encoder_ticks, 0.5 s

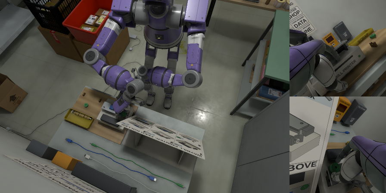R joints 97 25 -80 96 39 -110 114, 550 -110 113, 0 0 -100, 62 -78 0, 17, tips 12 25 124, 16 69 126, 6 45 63, -10 43 56. L joints 89 12 -109 108 -16 -71 97, 447 -152 52, 45 -27 -85, -73 43 -53, 60, tips 15 -10 124, 24 -85 125, 6 -84 125, -10 -40 66. Torso joints 431. Base. Camera 887 151 1086, -43 -15 -89, -22 97 -6
3147,2330,1134,3140,2496,792,3343,17,12,25,124,16,69,126,6,45,63,-10,43,56,3055,2187,806,3279,1869,1242,3146,60,15,-10,124,24,-85,125,6,-84,125,-10,-40,66,431,0,0,2048

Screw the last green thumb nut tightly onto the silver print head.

3197,2385,1055,3279,2402,820,3281,22,15,21,125,15,73,126,6,44,73,-10,41,64,3056,2186,807,3278,1871,1242,3146,59,15,-10,124,24,-85,125,7,-83,125,-10,-40,66,431,0,0,2048
